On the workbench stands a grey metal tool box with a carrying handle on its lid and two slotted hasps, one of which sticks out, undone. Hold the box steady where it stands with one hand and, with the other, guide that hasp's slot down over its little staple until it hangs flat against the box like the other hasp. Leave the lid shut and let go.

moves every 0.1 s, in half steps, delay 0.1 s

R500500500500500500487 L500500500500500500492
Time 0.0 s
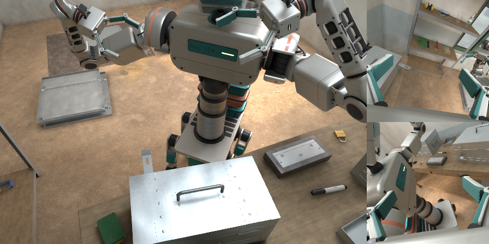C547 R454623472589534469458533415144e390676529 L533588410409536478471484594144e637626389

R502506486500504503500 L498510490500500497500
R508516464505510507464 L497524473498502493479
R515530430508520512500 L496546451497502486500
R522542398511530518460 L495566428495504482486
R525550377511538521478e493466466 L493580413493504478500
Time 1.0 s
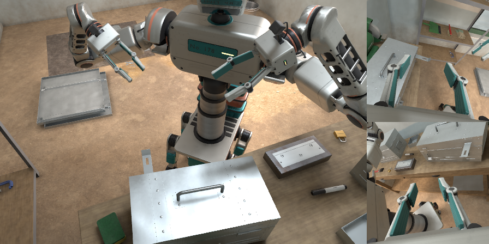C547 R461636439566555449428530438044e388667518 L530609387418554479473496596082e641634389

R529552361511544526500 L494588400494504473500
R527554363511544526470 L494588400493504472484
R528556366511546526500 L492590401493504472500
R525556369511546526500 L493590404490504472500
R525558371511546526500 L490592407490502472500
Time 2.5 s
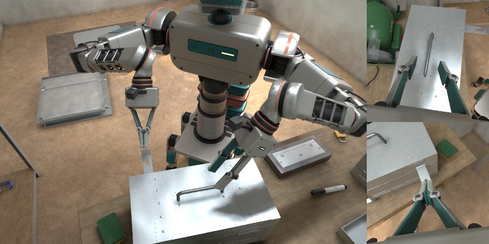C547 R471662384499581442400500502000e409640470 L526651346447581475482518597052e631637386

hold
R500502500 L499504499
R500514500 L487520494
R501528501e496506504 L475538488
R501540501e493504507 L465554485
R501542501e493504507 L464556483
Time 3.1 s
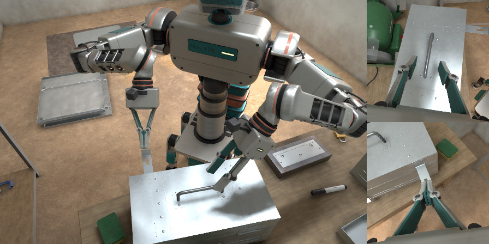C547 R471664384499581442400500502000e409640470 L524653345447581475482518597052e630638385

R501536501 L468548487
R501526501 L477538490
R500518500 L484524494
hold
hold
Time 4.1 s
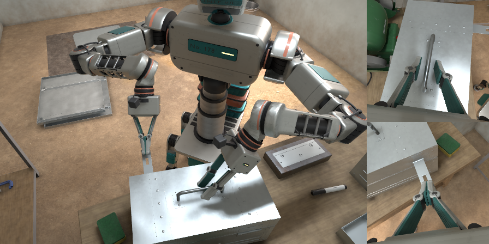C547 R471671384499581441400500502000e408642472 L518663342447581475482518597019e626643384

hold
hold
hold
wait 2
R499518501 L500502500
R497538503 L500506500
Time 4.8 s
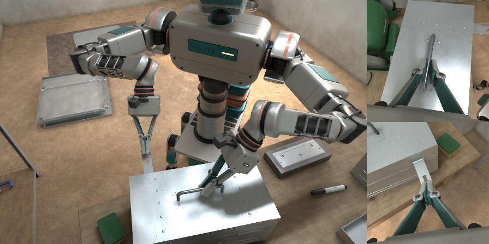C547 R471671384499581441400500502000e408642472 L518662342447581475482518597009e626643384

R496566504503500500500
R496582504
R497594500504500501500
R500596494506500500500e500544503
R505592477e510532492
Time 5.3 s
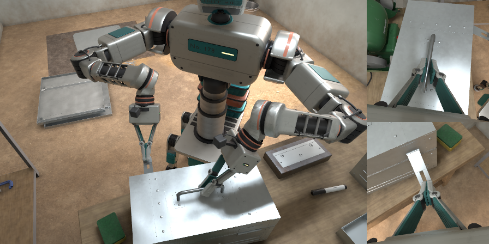C547 R471683384499582443400500502000e407649473 L518662342447581475482518597009e626643384

R507586463e519528482
R509572449503500500500
R509558446503500500500
R509544449503500500500
R509530454503500500500
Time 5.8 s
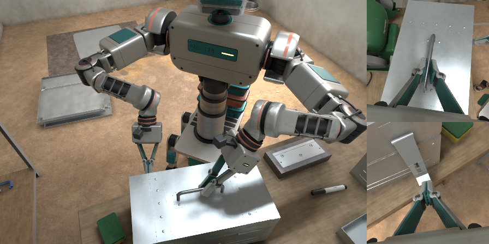C547 R472699377499584445400500502000e411655469 L518662342447581475482518597009e626643384

R507520463
R504512471
hold
hold
hold
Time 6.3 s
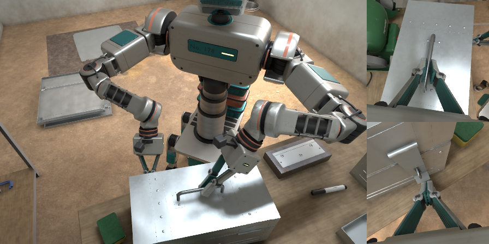C547 R473704370499584447400500502000e415657465 L518662342447581475482518597009e626643384

hold
R499498510 L500502500500500500540
R496492526500500500510 L500500500500500500540
R494476548500500500509 L500498500500500500540
R492458566500500500532 L501492501500500500539
R494442573 L510480507
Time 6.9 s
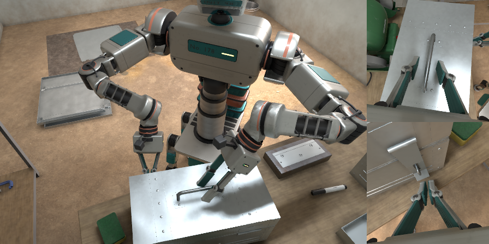C547 R473703373499584446400500502011e413656467 L518663342447581475482518597050e626644384

R493434570500500500540 L523464510500500500526
R496428567 L539434517
R497424565503500500522 L551406524500500500519
R497426560 L554392527
R498430552501500501504 L552394526
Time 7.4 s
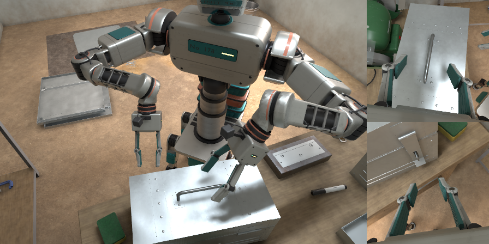C547 R472690387499584446400500502061e406649473 L523654344447581475482518597101e629639385

R498442541 L541412521
R499456531 L532432515
R499472518 L519456509
hold
R500494503501500499500
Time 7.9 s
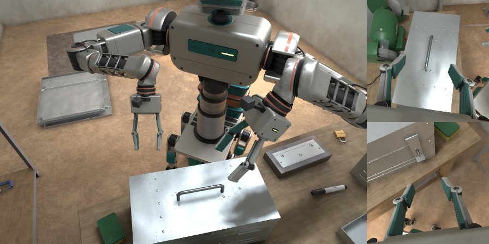C547 R471679395499584446400500502065e404641476 L531637348447581475482518597101e633630387

hold
hold
hold
hold
hold
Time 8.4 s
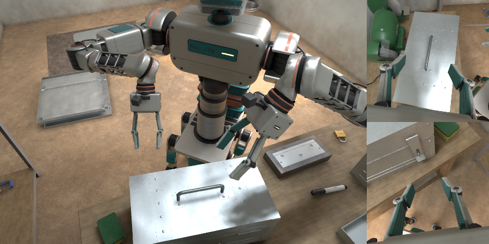C547 R471678395499584446400500502065e404641477 L531636349447581475482518597101e633629387

hold
hold
hold
hold
hold
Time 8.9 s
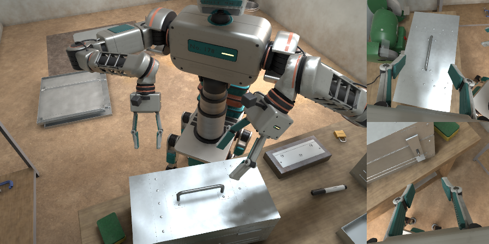C547 R471678395499584446400500502065e404641477 L531636349447581475482518597101e633629387

done
